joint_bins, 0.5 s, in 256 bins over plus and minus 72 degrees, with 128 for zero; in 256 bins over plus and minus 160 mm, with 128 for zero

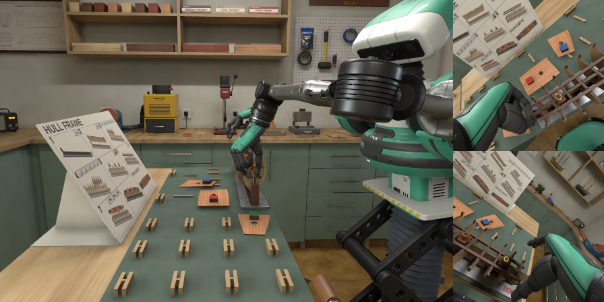R joints 109 109 -91 131 73 -59 29, 422 -406 152, 15 -1 -99, 99 -6 15, 96, tips 15 -12 123, 23 102 126, 6 106 126, -10 40 66, -21 39 60. L joints 108 20 -94 101 80 -84 79, 450 -42 109, -30 2 -95, -95 5 30, 4, tips 16 -33 124, 16 -60 125, 7 -44 74, -10 -40 66, -21 -39 59. Torso joints 245. Base. Camera 597 786 335, -9 -98 -19, -100 9 1

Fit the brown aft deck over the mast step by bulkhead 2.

127 115 127 117 145 134 105 171 128 143 128 128 113 129 128 110 128 128 128 128 128 128 128 134 141 130 136 130 127 120 10 128 128 128 128 128 128 128 128 128 128 128 128 128 128 128 128 128 128 128
